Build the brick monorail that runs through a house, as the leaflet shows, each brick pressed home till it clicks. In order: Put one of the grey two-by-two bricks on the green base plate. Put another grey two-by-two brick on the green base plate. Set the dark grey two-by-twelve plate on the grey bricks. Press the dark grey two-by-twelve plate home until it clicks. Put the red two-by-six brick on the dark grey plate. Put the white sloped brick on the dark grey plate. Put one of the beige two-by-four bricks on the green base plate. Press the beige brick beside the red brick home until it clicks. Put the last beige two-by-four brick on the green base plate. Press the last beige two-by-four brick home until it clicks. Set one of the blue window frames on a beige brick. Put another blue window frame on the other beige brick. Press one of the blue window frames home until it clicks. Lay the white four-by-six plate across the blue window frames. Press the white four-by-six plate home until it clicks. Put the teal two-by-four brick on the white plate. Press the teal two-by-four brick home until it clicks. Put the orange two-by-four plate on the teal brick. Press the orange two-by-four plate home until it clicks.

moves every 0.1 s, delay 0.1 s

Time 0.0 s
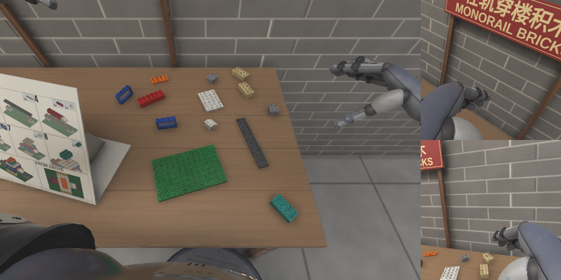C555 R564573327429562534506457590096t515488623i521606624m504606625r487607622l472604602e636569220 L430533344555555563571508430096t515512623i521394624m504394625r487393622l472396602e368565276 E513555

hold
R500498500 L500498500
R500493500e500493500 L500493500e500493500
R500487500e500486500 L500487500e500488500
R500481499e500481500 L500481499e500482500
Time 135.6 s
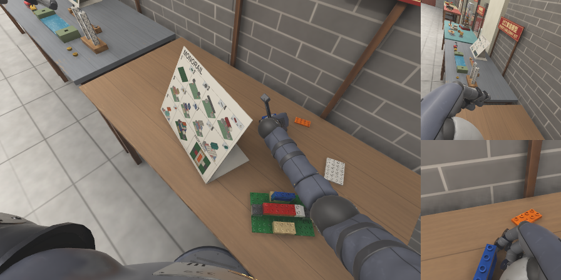C555 R564667391482577562596500528040t515509624i515584625m506544574r490540566l479539560e567616278 L430533344555556563571508430096t515512623i521394624m504394625r487393622l472396602e368565276 E513555

Rt503543489i504459488m500500497
Ri504460488m500500497r500500497l501501497
Rt504544488i506458487m500500497r500500497
Rt503542489i507460489m500500497l500500498
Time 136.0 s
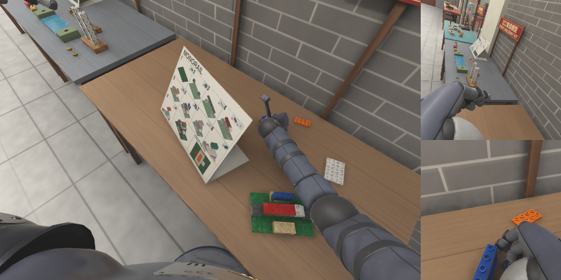C555 R564667391482577562596500528037t515511625i513582625m506544570r490540562l479540556e567616278 L430533344555555563571508430096t515512623i521394624m504394625r487393622l472396602e368565276 E513555

Rt502536492i502464491m500500497r500500497l500500498
R501498500t505531493i492468492m500500497l500500498
R501490500t506528495i497472494m500500497r500501497l500501498
R501478500501499500500t506524496i500477496m500500497l500501498
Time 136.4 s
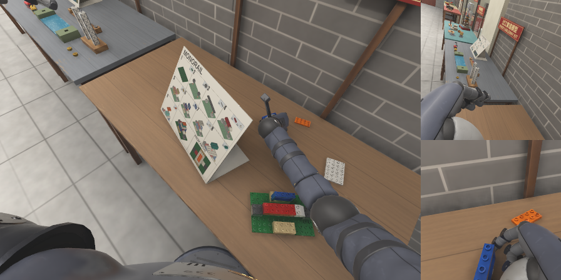C555 R564667391482577562596500528038t514510625i515582625m506544566r490540559l479540553e567616277 L430533344555555563571508430096t515512623i521394624m504394625r487393622l472396602e368565276 E513555

R506466499503495501500t503520498i501481498r500501498l500501498e523502491
R513459498506491502500t501517498i501484498m500501498r500501498e534502486
R517459498509488504500t499518498i502482498l500501499e537500483
R519461499510486505500t500524497i503477497r500501499e538497483
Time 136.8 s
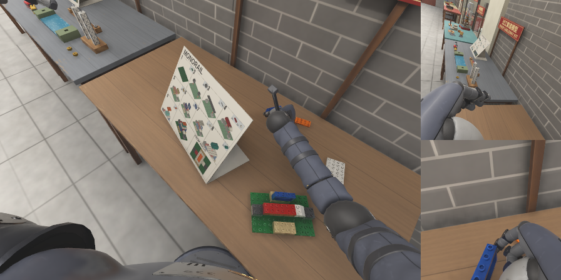C555 R567651391475572565593500536039t518510624i514583625m506544563r490541557l478541551e580617272 L430533344555555563571508430096t515512623i521394624m504394625r487393622l472396602e368565276 E513555

R519458500510485505500t500533493i504468493r499502499e539492486
R517454501509486505500t501538492i504464491e538487490
R514451502507489504500t501538491i504463490e532483496
R511449501505493503500e526482501
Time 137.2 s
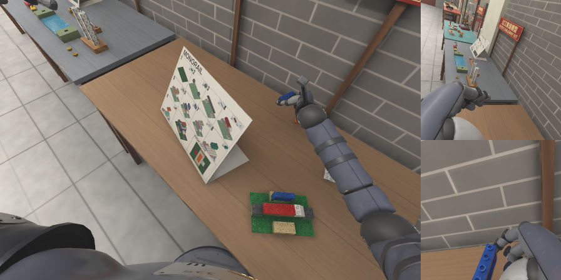C555 R574632391456560567584500555038t516510624i514582625m506545563r490543556l478542551e595612268 L430533344555555563571508430096t515512623i521394624m504394625r487393622l472396602e368565276 E513555

R507447502502498501500t502536492i505466492e518481507
R503448502499502499500t502532493i505468493e509481514
R498447502495507497500t501529495i504472495e500480522
R493448501493511496500t501525496i502475496e492478530
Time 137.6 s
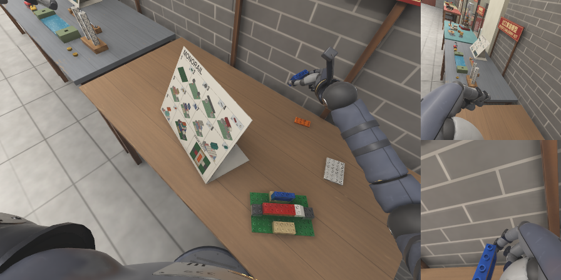C555 R576609392455559567583500556038t516510624i516582625m506545563r489543556l478542551e600603273 L430533344555555563571508430096t515512623i521394624m504394625r487393622l472396602e367565276 E513555

R488451501491513495500t500524496i501476496
R485456501490514495500t501523497i501477497
R480461501490514496500
R477465499491513496500t501524497
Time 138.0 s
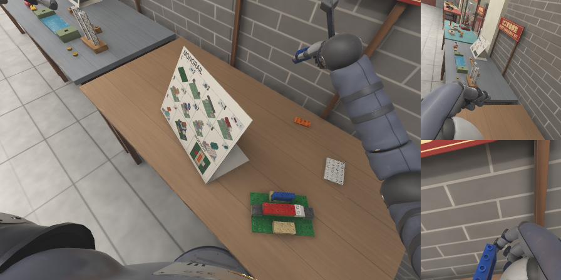C555 R572588392473571565592500538039t515510624i515583625m506545563r489543556l478542551e591592289 L430533344555556563571508430096t515512623i521394624m504394625r487393622l472396602e368565276 E513555

R479472498494509497500t502528496i503472495
R484481498497504499500t502533494i503468493
R492491499t502536492i504465491
R498497500499500500500i504464491
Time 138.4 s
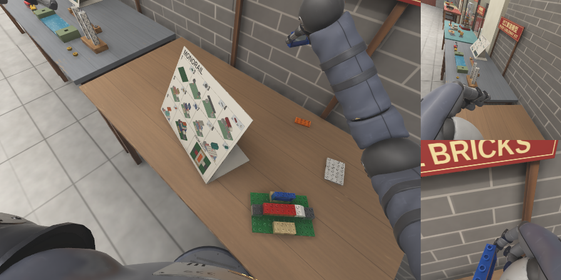C555 R564578391482576562596500528038t515510624i514582625m506545563r489543556l478542551e584585296 L430533344555555563571508430096t515512623i521394624m504394625r487393622l472396602e368565276 E513555

R500500500i504465491
R500500500500500500500t502534493i504467493
Rt502532494i504469494
Rt502529495i504471495 B500500503
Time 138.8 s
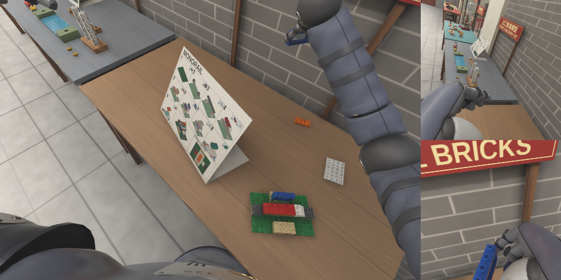C555 R564578391482577561596500528038t515510625i515582625m506545563r489543556l478542551e583585296 L430533344555556563571508430096t515512623i521394624m504394625r487393622l472396602e368565276 E513555

Rt501527495i502474495 B500500508
Rt501526496 B500500512
B500500514
Rt501527495i502473495 B500500513
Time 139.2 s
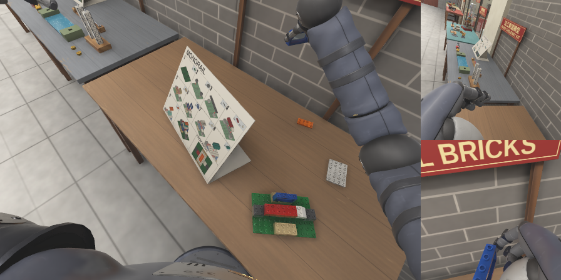C555 R564578391482577562596500528038t515510624i515583625m506545563r489543556l478542551e583585297 L430533344555556563571508430096t515512623i521394624m504394625r487393622l472396602e367565275 E513555

B500500509
Rt502529495i503472495
hold
hold
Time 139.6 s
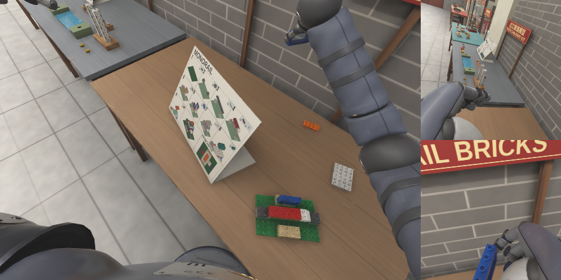C555 R564578391482577562596500528038t515510624i515582625m506545563r489543556l478542551e584585296 L430533344555555563571508430096t515512623i521394624m504394625r487393622l472396602e368565276 E513555

Rt502530495i503470494
Rt502531494
Ri503469493
hold
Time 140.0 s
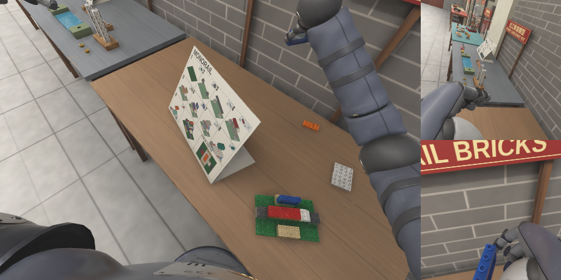C555 R564578391482577562596500528038t515510624i515582625m506545563r489543556l478542551e584585296 L430533344555555563571508430096t515512623i521394624m504394625r487393622l472396602e368565276 E513555

hold
hold
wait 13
Rt503532494i502470494
Rt503531494 B496500500
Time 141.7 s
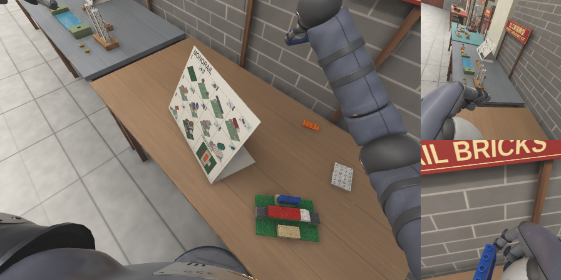C555 R564578391482577562596500528038t515510624i516582625m506545563r489543556l478542551e584585296 L430533344555555563571508430096t515512623i521394624m504394625r487393622l472396602e368565276 E513555

B485500500
Rt503529495i503472495 B473500500
B468500500
Rt502528495i503473495 B475500500
